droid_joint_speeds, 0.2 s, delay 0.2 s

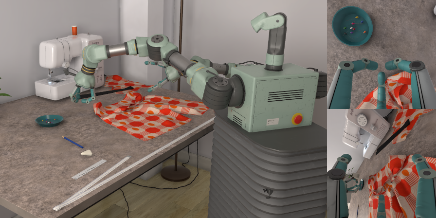R joints 83 -5 -80 74 -153 46 32, 628 281 133, 58 73 -37, -23 -29 -93, 142, tips 0 -82 147, 71 42 146, -71 41 147. L joints 110 15 105 66 53 73 -92, 521 661 81, 23 26 -94, 96 9 26, 19, tips 0 18 132, 15 -9 133, -15 -9 132. Torso joints 153. Camera -1221 874 655, 89 -31 -33, -33 -95 2

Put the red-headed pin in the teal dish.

[0.00, 0.00, 0.00, 0.00, 0.00, 0.00, 0.00, 0.00, 0.000, 0.000, 0.000, 0.000, 0.000, 0.000, 0.000, 0.000, 0.000, 0.00, -0.35, 0.09, 0.03, -0.29, 0.35, 0.03, 0.87, 0.000, 0.000, 0.000, 0.000, 0.000, 0.000, 0.000, 0.000, 0.000, 0.000]
